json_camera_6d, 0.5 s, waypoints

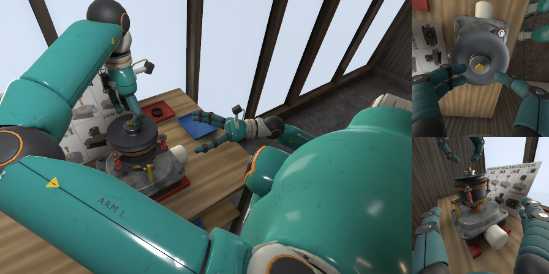R -27 -18 704, -100 5 -7, -9 -66 75, 126, tips 0 -81 143, 12 79 144, -12 79 144. L -196 -52 597, -7 70 71, 63 58 -52, 45, tips 0 31 132, 12 -30 134, -12 -31 134. Base. Camera 708, 7 -70 -71
{"right": {"position": [-0.027, -0.018, 0.704], "rotation": [0.012, -0.753, -0.658, -0.087, -0.656, 0.750], "gripper": 0.126, "thumb": [0.000, -0.081, 0.143], "index": [0.012, 0.079, 0.144], "middle": [-0.012, 0.079, 0.144]}, "left": {"position": [-0.196, -0.052, 0.597], "rotation": [0.776, -0.409, 0.480, 0.626, 0.583, -0.517], "gripper": 0.045, "thumb": [0.000, 0.031, 0.132], "index": [0.012, -0.030, 0.134], "middle": [-0.012, -0.031, 0.134]}, "base": [0.000, 0.000, 0.000]}

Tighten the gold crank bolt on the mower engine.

{"right": {"position": [-0.002, -0.029, 0.718], "rotation": [0.013, -0.754, -0.657, -0.087, -0.656, 0.750], "gripper": 0.126, "thumb": [0.000, -0.081, 0.142], "index": [0.012, 0.079, 0.144], "middle": [-0.012, 0.079, 0.144]}, "left": {"position": [-0.203, -0.041, 0.523], "rotation": [0.782, -0.462, 0.418, 0.620, 0.645, -0.446], "gripper": 0.079, "thumb": [0.000, 0.048, 0.145], "index": [0.012, -0.048, 0.146], "middle": [-0.012, -0.048, 0.146]}, "base": [0.000, 0.000, 0.000]}
